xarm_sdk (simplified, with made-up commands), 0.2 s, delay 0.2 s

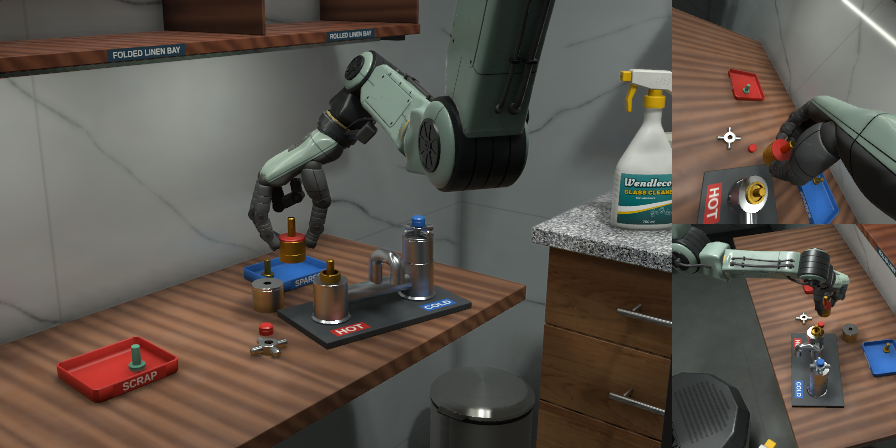R 520 -264 146, 1 0 -100, 88 48 1, 32, tips 20 29 149, 30 81 150, 9 79 150, -13 52 67. Camera -122 720 517, 48 -83 -29, -87 -49 -1
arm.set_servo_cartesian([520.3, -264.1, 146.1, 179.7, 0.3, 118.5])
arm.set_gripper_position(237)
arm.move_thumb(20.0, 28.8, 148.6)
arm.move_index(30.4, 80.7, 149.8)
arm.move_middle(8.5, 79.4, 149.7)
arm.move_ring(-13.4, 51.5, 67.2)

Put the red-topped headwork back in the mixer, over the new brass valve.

arm.set_servo_cartesian([491.5, -283.3, 153.2, 179.7, 0.0, 144.8])
arm.set_gripper_position(130)
arm.move_thumb(21.8, 52.3, 142.5)
arm.move_index(28.9, 69.4, 146.8)
arm.move_middle(8.0, 67.6, 145.5)
arm.move_ring(-13.4, 50.9, 67.4)
